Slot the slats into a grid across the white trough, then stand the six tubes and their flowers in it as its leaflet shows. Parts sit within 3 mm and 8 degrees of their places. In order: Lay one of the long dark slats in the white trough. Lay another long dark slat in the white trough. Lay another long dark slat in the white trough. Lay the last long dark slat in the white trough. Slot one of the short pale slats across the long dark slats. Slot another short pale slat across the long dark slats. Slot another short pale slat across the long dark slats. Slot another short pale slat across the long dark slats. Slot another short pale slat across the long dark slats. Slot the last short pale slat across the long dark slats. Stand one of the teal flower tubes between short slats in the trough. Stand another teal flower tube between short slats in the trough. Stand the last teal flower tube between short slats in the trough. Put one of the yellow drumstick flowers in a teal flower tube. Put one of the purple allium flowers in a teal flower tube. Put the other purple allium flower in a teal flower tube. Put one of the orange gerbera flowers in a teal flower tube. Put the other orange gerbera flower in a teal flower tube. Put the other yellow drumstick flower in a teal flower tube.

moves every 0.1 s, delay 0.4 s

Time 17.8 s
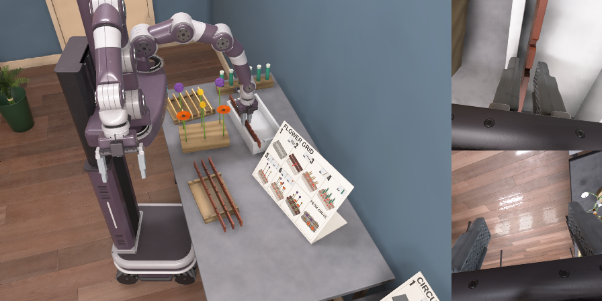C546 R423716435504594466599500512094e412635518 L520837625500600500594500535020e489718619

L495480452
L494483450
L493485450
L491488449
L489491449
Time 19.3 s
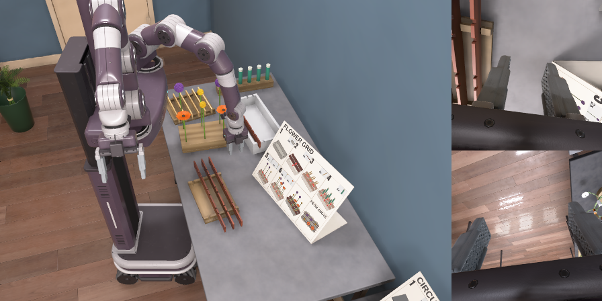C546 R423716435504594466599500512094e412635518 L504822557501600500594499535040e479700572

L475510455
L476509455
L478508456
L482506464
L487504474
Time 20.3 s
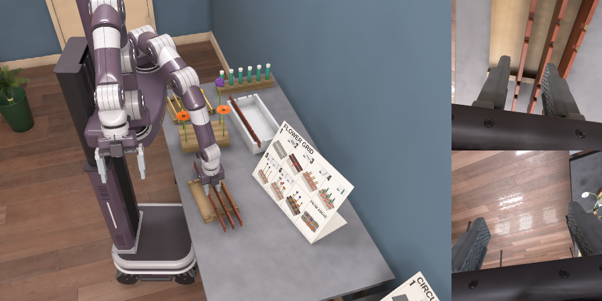C546 R422716435504594466599500512094e412635518 L480831512501600500593499536040e458716544

L500509501
L499518501
L499522502
L500523502
L500521501
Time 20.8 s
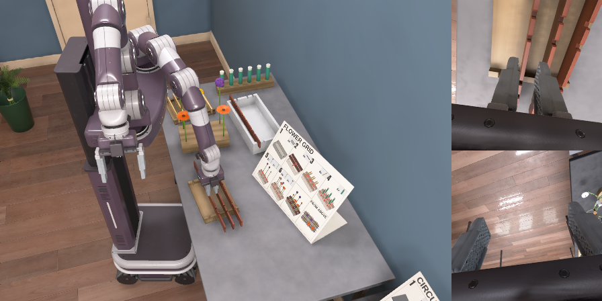C546 R422716435504594466599500512094e412635518 L480832512500600500593500536022e457716544

L500517501
L499511501
L499505501
hold
hold
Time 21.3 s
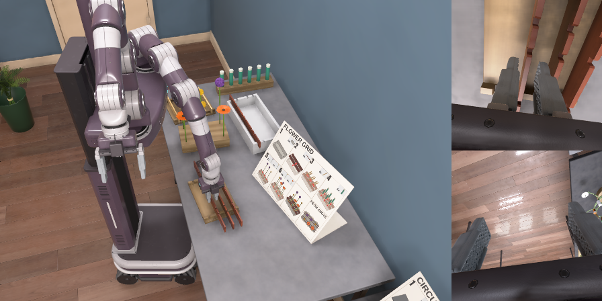C546 R423716435504594466599500513094e412635518 L480845512500600500593500536022e457731545

L500499501500500500478
hold
hold
hold
hold
hold
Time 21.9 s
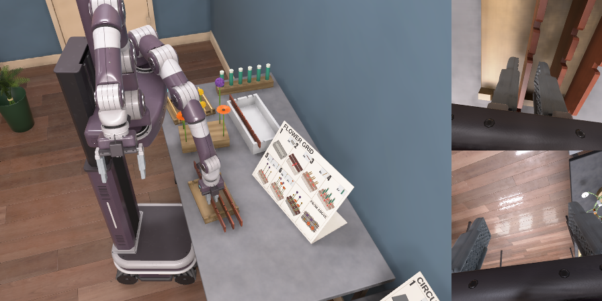C546 R422716435504594466599500512094e412635518 L480847512500600500593500536006e457732545

L499487501
L500473501
L505460503
L511452507
L517450512
L521452516
L525454519
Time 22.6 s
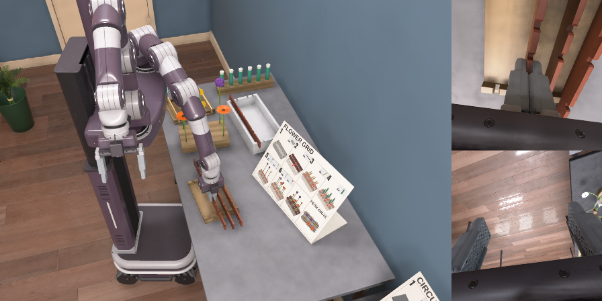C546 R423716435504594466599500512094e412635518 L480841512501600499593500536006e457726544

L528457521
L529460524
L530462528
L530465531
L530468534
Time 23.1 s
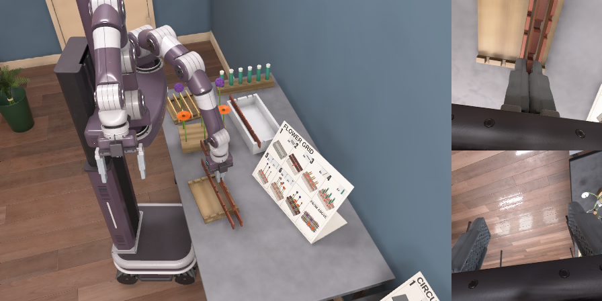C546 R423716435504594466599500513094e412635518 L492813520501600499593500536006e464698552

L529470538
L527474542
L523478545
L520483548
L517489552501501500500
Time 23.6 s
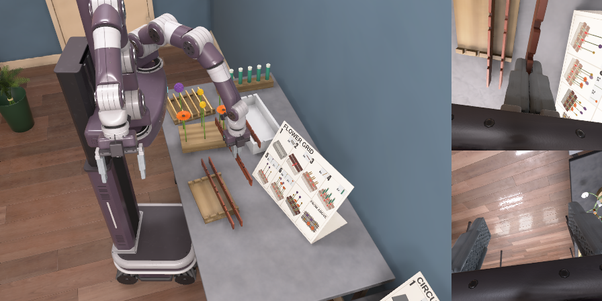C546 R423716435504594466599500513094e412635518 L507796534500600499593500536006e470686563

L513494554
L509500555
L506505555
L503510555
L501515554
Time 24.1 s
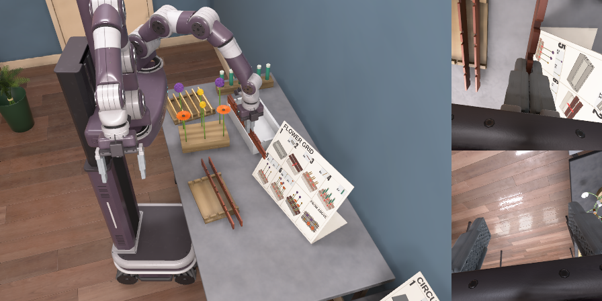C546 R423716435504594466599500513094e412635517 L520786562500600499594500535006e476677582

L500519552
Re500501500 L500523551e513513529
L501527549
L503530546
L506532543
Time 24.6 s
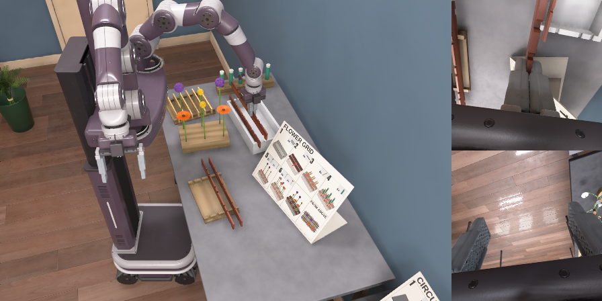C546 R423716435504594466599500513094e412635517 L523790588500600499594500535006e480678596

L508532539
L508527531
L507520521
L504511511
hold
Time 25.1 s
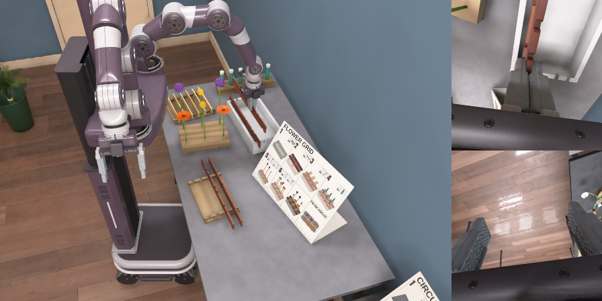C546 R423716435504594466599500513094e412635518 L525806614499600499594501535006e487690611

hold
hold
hold
hold
L499509500
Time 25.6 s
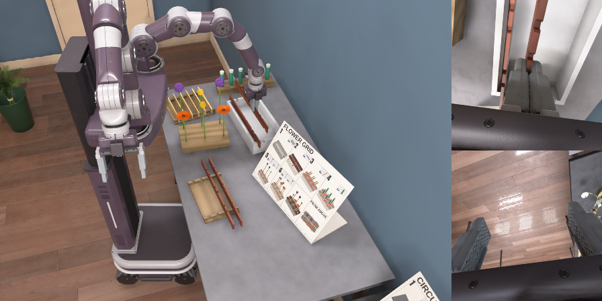C546 R423716435504594466599500513094e412635518 L528815624500600500594500535006e489701618

L499521500
L499528500
L500530500
L499525500
L499519500
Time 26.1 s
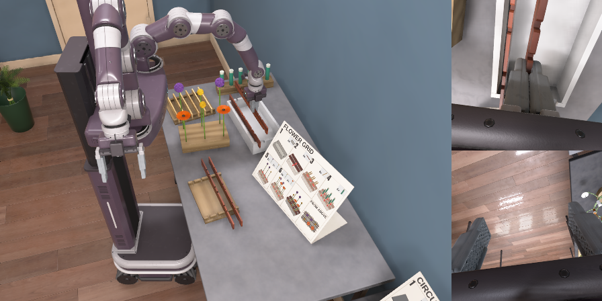C546 R423716435504594466599500513094e412635518 L528818624500600500594500535006e490702618

L499514500
L499511500
L499510500
L499509501
L500505501
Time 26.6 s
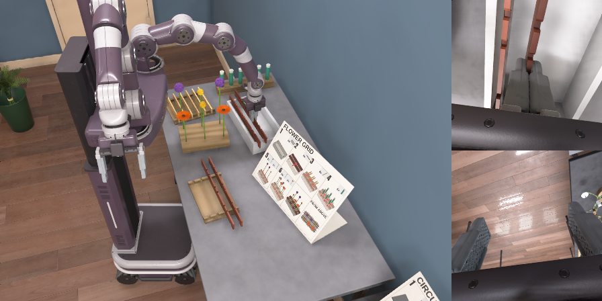C546 R423716435504594466599500513094e412635518 L528833624500600500594500535006e491718618

hold
hold
hold
L499500500500500500515
hold
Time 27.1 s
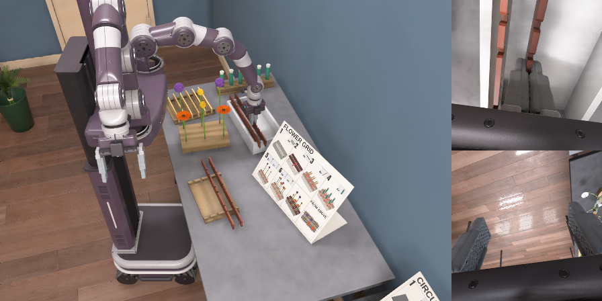C546 R423716435504594466599500512094e412635518 L528837624500600500594500535006e491722618

hold
L500499500
L499497500
L499487500
L498476498
L494469486
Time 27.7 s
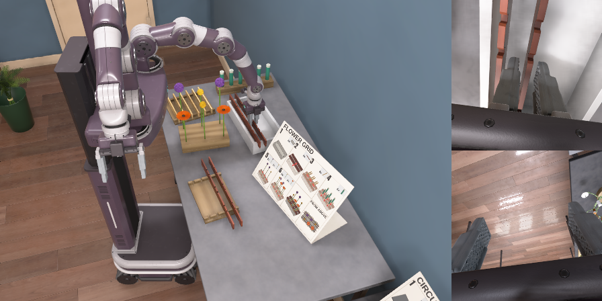C546 R423716435504594466599500512094e412635518 L528837624500600500594500535021e491722618

L489468473500500500520
L485476462
L483486455
L482493452
L481498451
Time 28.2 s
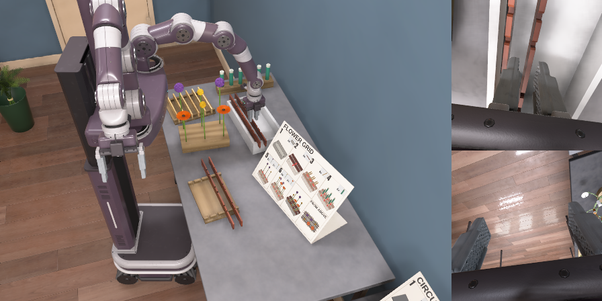C546 R423716435504594466599500512094e412635518 L528828621501600500594499535021e491712616

L481501451499500501500
L480502452
L481503452
L481504451
L481505451
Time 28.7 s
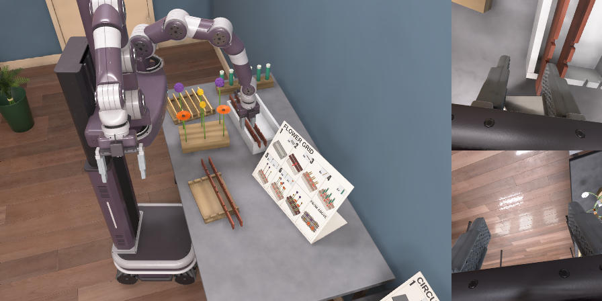C546 R423716435504594466599500512094e412635518 L519821597501600501594499535041e488701599

L481505452
L481506452
L482506452
L481506452
L481507452
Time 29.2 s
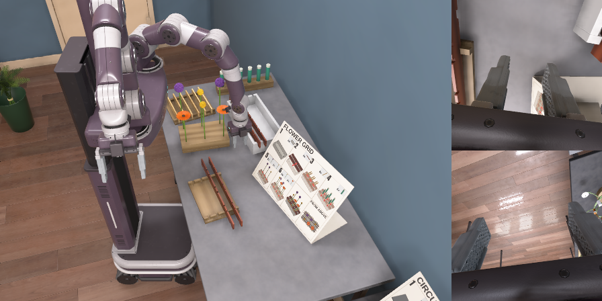C546 R423716435504594466599500512094e412635518 L509824570500600501594499535041e483702579

L482507452499499500500
L481507452
L482507453
L483506455
L486505463
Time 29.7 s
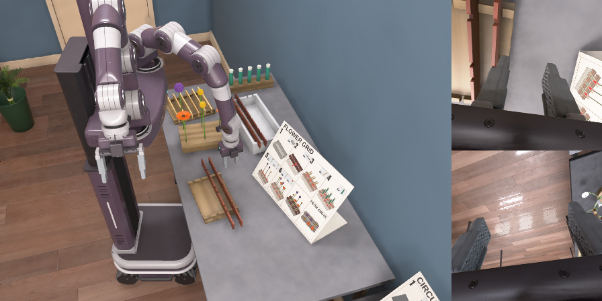C546 R423716435504594466599500512094e412635518 L499827543500600501594499535041e474707561

L489504475
L494502487
hold
hold
hold
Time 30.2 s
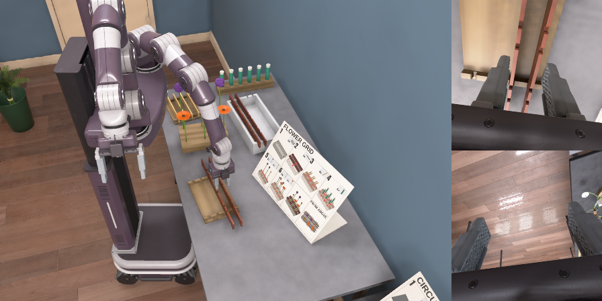C546 R422716435504594466599500512094e412635518 L490831519500600501593499536041e464716548

L499509501500500500482
L499519501
L499523502
L499522502499500500500
L499521502
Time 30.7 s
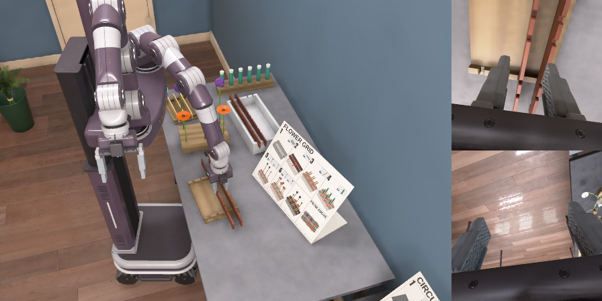C546 R423716435504594466599500513094e412635518 L489831516500600500593500536041e462718547

L499518501
L500511500
L500504501
L499501501
hold
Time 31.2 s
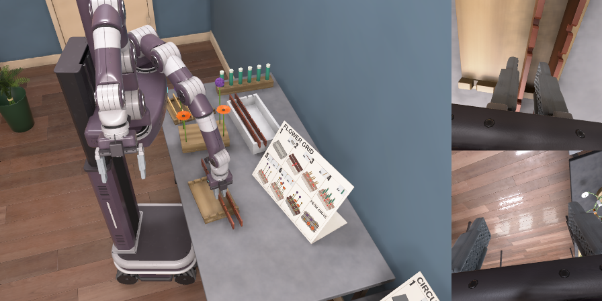C546 R423716435504594466599500513094e412635518 L488844516500600500593500536023e462732548

hold
L500499501500500500478
hold
hold
hold
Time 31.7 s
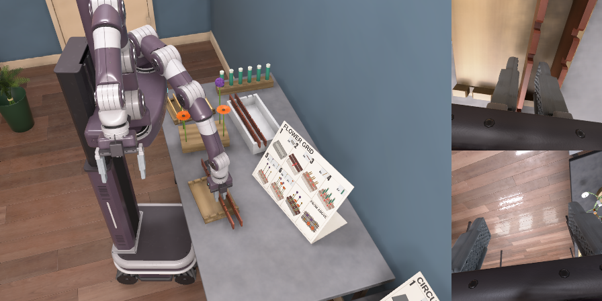C546 R422716435504594466599500512094e412635518 L488847516500600500593500536023e461734548

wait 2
L499487501
L500473501
L504461504
L508453507
L511449511
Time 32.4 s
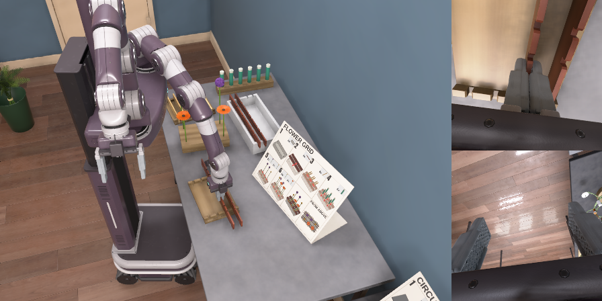C546 R423716435504594466599500512094e412635518 L488847516500600500593500536006e461734548

L514450514
L517452517
L519453520
L519454524
L520457527501501500500
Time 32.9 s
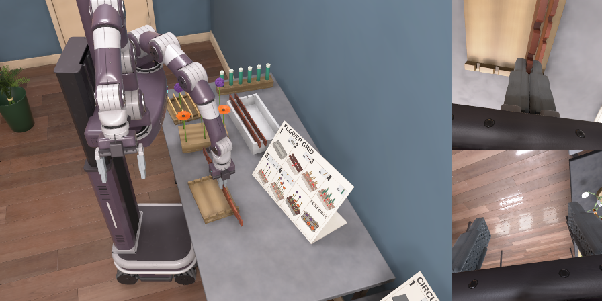C546 R422716435504594466599500512094e412635518 L492826518500600499593500536006e465711549

L520460530
L521463534
L521468538
L521472541
L521477545
